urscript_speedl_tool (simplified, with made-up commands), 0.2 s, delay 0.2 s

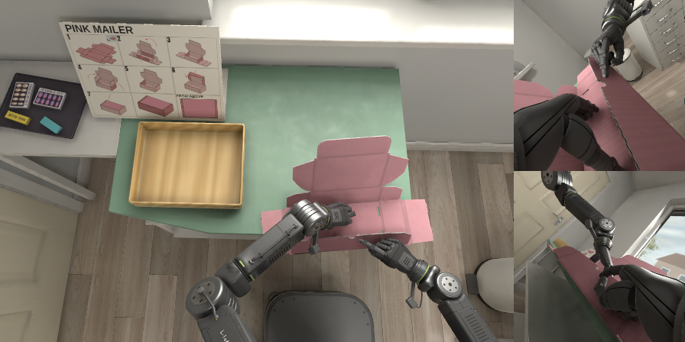R 322 1041 78, -54 72 43, -57 -69 45, 0, tips 27 65 79, 24 96 100, 5 34 54, -8 31 49, -18 31 45. L 215 1036 149, 1 100 5, -98 2 -18, 81, tips 13 10 103, 17 -90 104, 0 -92 105, -11 -90 102, -23 -86 87. Base. Camera 1829, 0 96 28, 100 0 0

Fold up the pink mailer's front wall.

right: speedl(in_tool([-0.002, -0.001, -0.001, 0.02, -0.01, 0.00]), a=5)
right: rq_move(255)
right: set_thumb([0.000, 0.000, 0.000])
right: set_index([-0.001, -0.012, 0.004])
right: set_middle([0.000, 0.000, 0.000])
right: set_ring([0.000, 0.000, 0.000])
right: set_little([-0.005, 0.004, -0.002])
left: speedl(in_tool([0.000, 0.000, 0.000, 0.00, 0.00, 0.00]), a=5)
left: rq_move(0)
left: set_thumb([0.000, 0.000, 0.000])
left: set_index([0.000, 0.000, 0.000])
left: set_middle([0.005, 0.005, 0.000])
left: set_ring([0.000, 0.000, 0.000])
left: set_little([0.000, 0.000, 0.000])
set_base([0.000, 0.000, 0.00])
